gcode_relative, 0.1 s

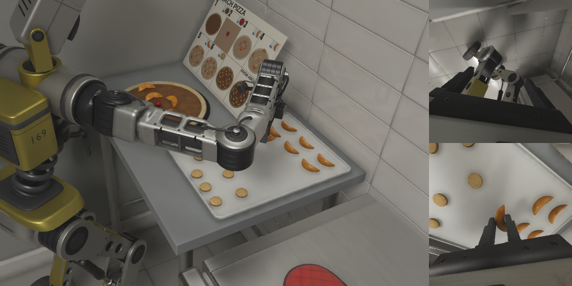R 395 -464 925, 2 -2 -100, 98 22 2, 22. L 212 164 682, -6 -23 -97, 59 -79 16, 110. Base. Camera -603 -869 1722, 68 39 -62, 52 -85 4

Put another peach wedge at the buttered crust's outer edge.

T1 G91 G1 X6.9 Y20.1 Z0.1 A-0.5 B-0.2 C8.6 S18.1
